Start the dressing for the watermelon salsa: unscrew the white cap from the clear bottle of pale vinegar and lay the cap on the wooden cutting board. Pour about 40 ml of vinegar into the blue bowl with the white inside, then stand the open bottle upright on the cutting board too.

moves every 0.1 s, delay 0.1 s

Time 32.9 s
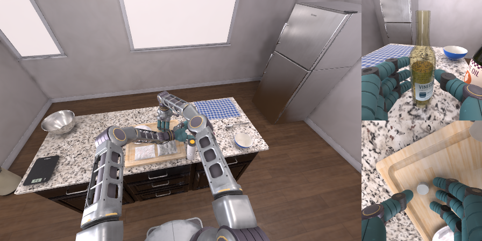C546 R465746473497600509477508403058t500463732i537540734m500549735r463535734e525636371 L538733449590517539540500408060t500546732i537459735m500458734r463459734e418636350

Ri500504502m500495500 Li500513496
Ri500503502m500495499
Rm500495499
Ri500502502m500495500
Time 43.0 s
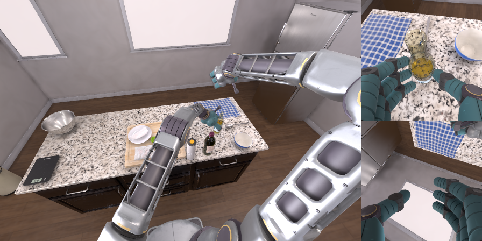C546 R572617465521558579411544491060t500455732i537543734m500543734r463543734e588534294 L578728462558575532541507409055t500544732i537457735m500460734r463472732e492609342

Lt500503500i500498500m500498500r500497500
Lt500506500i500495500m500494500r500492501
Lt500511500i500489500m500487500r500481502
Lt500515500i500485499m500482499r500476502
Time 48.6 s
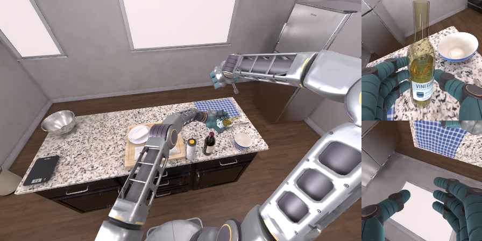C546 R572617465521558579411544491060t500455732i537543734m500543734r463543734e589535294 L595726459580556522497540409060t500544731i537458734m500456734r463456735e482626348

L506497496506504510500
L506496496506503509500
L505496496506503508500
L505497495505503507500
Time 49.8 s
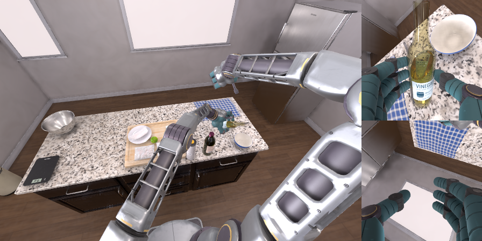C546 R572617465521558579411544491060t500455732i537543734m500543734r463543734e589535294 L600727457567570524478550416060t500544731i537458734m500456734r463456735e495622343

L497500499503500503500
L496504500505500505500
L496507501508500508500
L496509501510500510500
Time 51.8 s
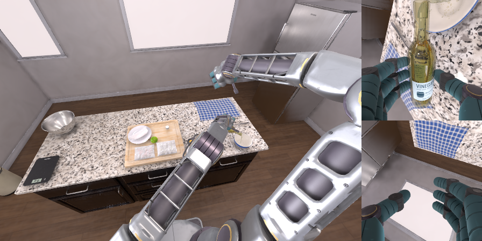C546 R572617465521558579411544491060t500455732i537543734m500543734r463543734e588535294 L598737459534576555452564440060t500544731i537458734m500456734r463456735e523615324

hold
hold
hold
L498496498
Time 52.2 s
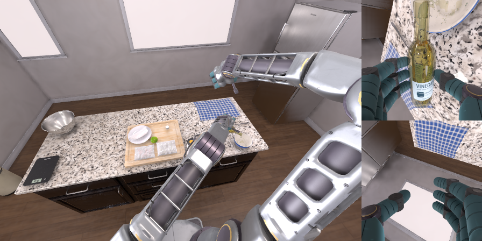C546 R572617465521558579411544491060t500455732i537543734m500543734r463543734e589535294 L598737459534576555452564440060t500544731i537458734m500456734r463456735e523615324

L497496498
hold
L498496498
hold
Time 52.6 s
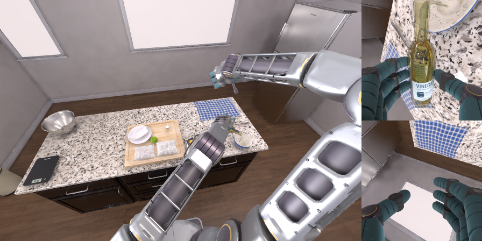C546 R572617465521558579411544491060t500455732i537543734m500543734r463543734e588535294 L597737459534576555452564440060t500544731i537458734m500456734r463456735e522615324

hold
hold
hold
Lt500480495i500509498m500509499
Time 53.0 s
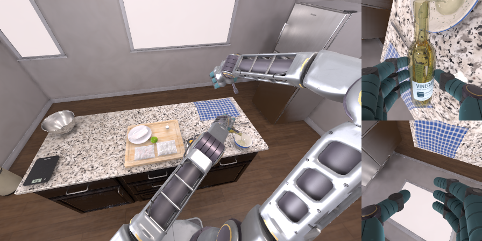C546 R572617465521558579411544491060t500455732i537543734m500543734r463543734e588535294 L597737459534576555452564440060t500544731i537458734m500456734r463456735e522615324

hold
hold
hold
hold
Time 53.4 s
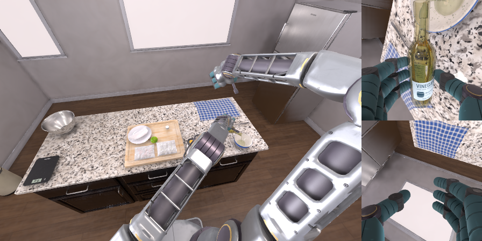C546 R572617465521558579411544491060t500455732i537543734m500543734r463543734e588535294 L597737459534576555452564440060t500544732i537458734m500456735r463457735e522615324

hold
hold
hold
hold
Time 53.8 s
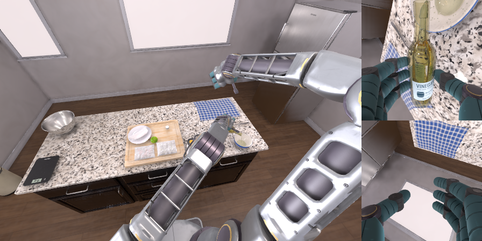C546 R572617465521558579411544491060t500455732i537543734m500543734r463543734e588535294 L597737459534576555452564440060t500544732i537458734m500456735r463457735e522615324

hold
hold
hold
hold
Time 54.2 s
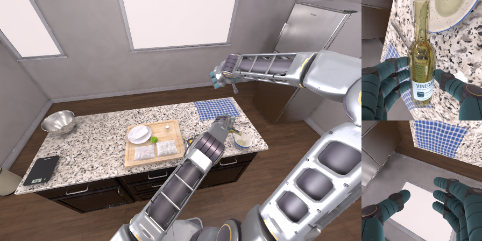C546 R572617465521558579411544491060t500455732i537543734m500543734r463543734e588535294 L597737459534576555452564440060t500544732i537458734m500456735r463457735e522615324

hold
hold
hold
hold
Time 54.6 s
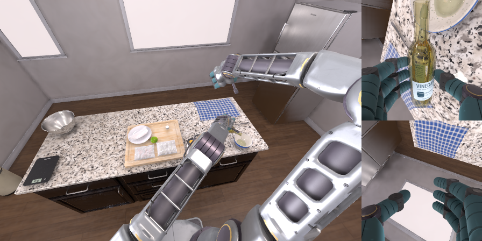C546 R572617465521558579411544491060t500455732i537543734m500543734r463543734e588535294 L597737459534576555452564440060t500544732i537458734m500456735r463457735e522615324

hold
hold
hold
hold
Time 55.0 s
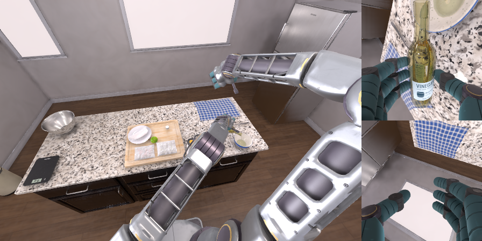C546 R572617465521558579411544491060t500455732i537543734m500543734r463543734e589535294 L597737459534576555452564440060t500544732i537458734m500456735r463457735e522615324

hold
hold
hold
hold
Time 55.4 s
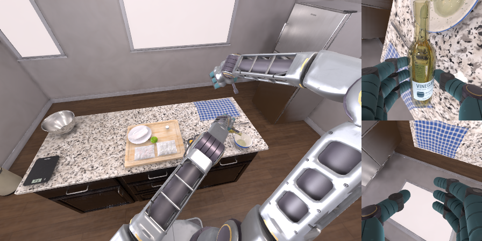C546 R572617465521558579411544491060t500455732i537543734m500543734r463543734e588535294 L597737459534576555452564440060t500544732i537458734m500456735r463457735e522615324

hold
hold
hold
hold
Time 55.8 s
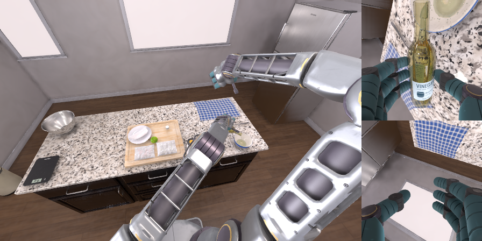C546 R572617465521558579411544491060t500455732i537543734m500543734r463543734e588535294 L597737459534576555452564440060t500544732i537458734m500456735r463457735e522615324

hold
hold
L497497498495500495500
L495497498490500489500
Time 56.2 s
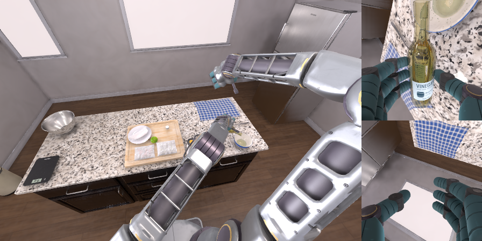C546 R572617465521558579411544491060t500455732i537543734m500543734r463543734e588535294 L598737459535577554452564440060t500544732i537458734m500456735r463457735e520615326

L494493501488501486500e462510530
R497498499 L496487500487501485500
L499483497487501485500
R500497497 L501480496487500484500
